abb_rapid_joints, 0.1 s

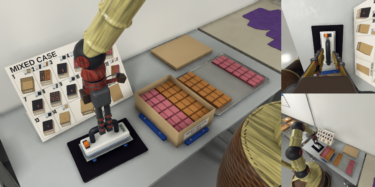R joints -35 22 37 87 0 34 -49, 497 330 137, -1 0 -100, 99 -12 -1, 32. Torso joints 367. Base. Camera -6 545 778, 58 -43 -69, -60 -80 -1
MoveAbsJ [-35.1,22.3,36.7,86.5,0.4,34.4,-48.6], vmax, fine, tool0;
g_MoveTo 32.4;
Set_torso [367.2];
Set_base [0.0,0.0,0.0];

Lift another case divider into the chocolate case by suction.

MoveAbsJ [-35.1,22.3,36.7,86.6,0.4,34.5,-48.5], vmax, fine, tool0;
g_MoveTo 9.4;
